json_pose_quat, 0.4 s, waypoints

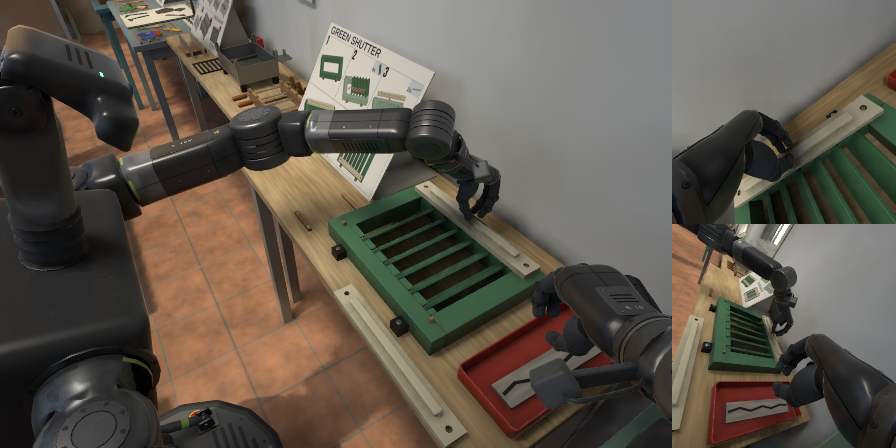R 556 -329 180, 18 30 -94, 47 81 35, 15, tips 15 31 124, 23 62 125, 6 62 125, -10 40 66, -21 39 59. L 721 -50 73, 0 -3 -100, -100 6 -1, 8, tips 16 -37 123, 23 -61 125, 6 -60 125, -10 -43 56, -22 -42 51. Base. Camera 222 -463 592, 34 67 -66, 87 -49 -5
{"right": {"position": [0.556, -0.329, 0.180], "rotation": [0.047, 0.254, 0.951, 0.169], "gripper": 0.015, "thumb": [0.015, 0.031, 0.124], "index": [0.023, 0.062, 0.125], "middle": [0.006, 0.062, 0.125], "ring": [-0.010, 0.040, 0.066], "little": [-0.021, 0.039, 0.059]}, "left": {"position": [0.721, -0.050, 0.073], "rotation": [0.007, 0.687, -0.727, 0.011], "gripper": 0.008, "thumb": [0.016, -0.037, 0.123], "index": [0.023, -0.061, 0.125], "middle": [0.006, -0.060, 0.125], "ring": [-0.010, -0.043, 0.056], "little": [-0.022, -0.042, 0.051]}, "base": [0.000, 0.000, 0.000]}

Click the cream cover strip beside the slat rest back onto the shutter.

{"right": {"position": [0.556, -0.329, 0.179], "gripper": 0.016, "ring": [-0.010, 0.040, 0.065]}, "left": {"position": [0.716, -0.059, 0.103], "rotation": [0.009, 0.687, -0.726, 0.011], "gripper": 0.025, "thumb": [0.015, -0.024, 0.124], "index": [0.023, -0.065, 0.125], "middle": [0.006, -0.065, 0.125], "little": [-0.021, -0.042, 0.051]}}
